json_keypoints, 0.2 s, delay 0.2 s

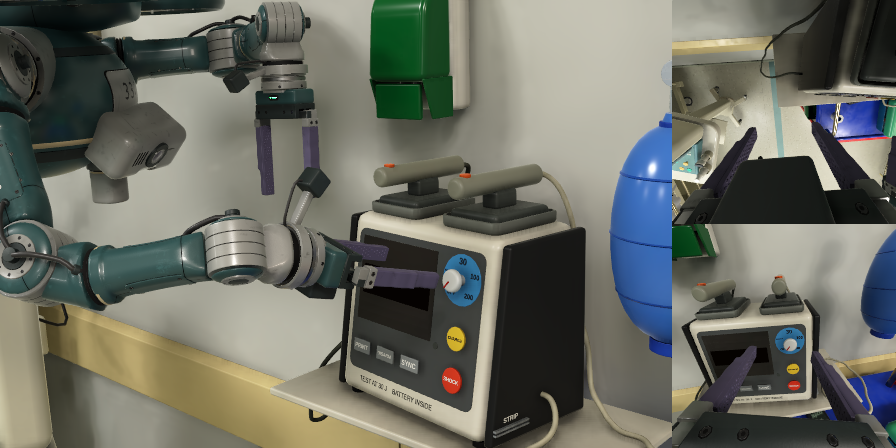R 489 -229 1320, 76 60 -26, 57 -80 -17, 80. L 349 19 1375, 0 -6 -100, 73 -69 4, 80. Camera 424 -1229 1585, -1 98 -21, 100 0 -4
{"right": {"points": [397.3, -300.6, 1350.9, 460.0, -189.0, 1328.2, 517.1, -269.3, 1311.2]}, "left": {"points": [348.7, 25.5, 1494.9, 385.0, -15.8, 1377.1, 312.5, 52.9, 1373.1]}}

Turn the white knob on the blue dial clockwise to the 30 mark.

{"right": {"points": [398.8, -300.5, 1343.1, 462.8, -189.3, 1322.1, 519.2, -270.0, 1304.7]}, "left": {"points": [348.7, 25.5, 1495.0, 385.1, -15.9, 1377.3, 312.6, 52.9, 1373.2]}}
